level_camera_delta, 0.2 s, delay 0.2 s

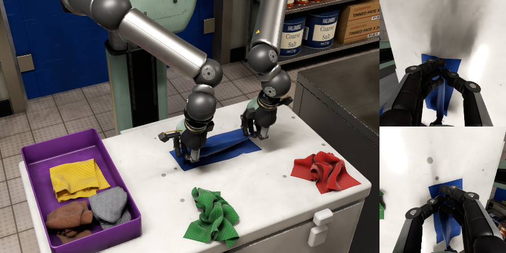R -11 875 1035, -16 93 33, -39 -36 84, 0, tips 0 -6 143, 23 3 144, 0 11 147, -23 4 145. L 191 873 1130, -14 94 32, 39 35 -85, 0, tips 0 6 143, 23 -5 144, 0 -11 147, -23 -5 144. Base. Camera 1780, 0 60 80, 100 0 0

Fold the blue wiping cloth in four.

R491467519492500495500t500505498i500500500m500492497r500501500 L495468511492500496501t500494497i500500500m500507498r500501500 B500500500
